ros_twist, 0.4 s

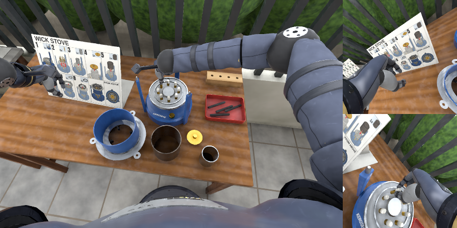R 615 -2 175, 0 0 -100, 99 13 1, 1, tips 15 35 124, 16 57 125, 6 45 63, -10 43 55, -22 42 51. L 530 360 254, -1 0 -100, -100 0 1, 12, tips 15 -28 124, 15 -66 125, 6 -44 74, -10 -40 66, -21 -39 60. Base. Head -5 60. Camera 117 -6 736, 50 -4 -87, -9 -100 0

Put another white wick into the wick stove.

right_twist: {linear: {x: 0.001, y: 0.001, z: -0.046}, angular: {x: 0.00, y: 0.00, z: 0.00}}
right_gripper: {position: 0.001}
right_thumb: {thumb_x: 0.000, thumb_y: 0.000, thumb_z: 0.000}
right_index: {index_x: 0.000, index_y: 0.000, index_z: 0.000}
right_middle: {middle_x: 0.000, middle_y: 0.000, middle_z: 0.000}
right_ring: {ring_x: 0.000, ring_y: 0.000, ring_z: 0.000}
right_little: {little_x: 0.000, little_y: 0.000, little_z: 0.000}
left_twist: {linear: {x: 0.000, y: 0.000, z: 0.000}, angular: {x: 0.00, y: 0.00, z: 0.00}}
left_gripper: {position: 0.012}
left_thumb: {thumb_x: 0.000, thumb_y: 0.000, thumb_z: 0.000}
left_index: {index_x: 0.000, index_y: 0.000, index_z: 0.000}
left_middle: {middle_x: 0.000, middle_y: 0.000, middle_z: 0.000}
left_ring: {ring_x: 0.000, ring_y: 0.000, ring_z: 0.000}
left_little: {little_x: 0.000, little_y: 0.000, little_z: 0.000}
cmd_vel: {linear: {x: 0.000, y: 0.000}, angular: {z: 0.000}}
head: {pan: 0.00, tilt: 0.00}
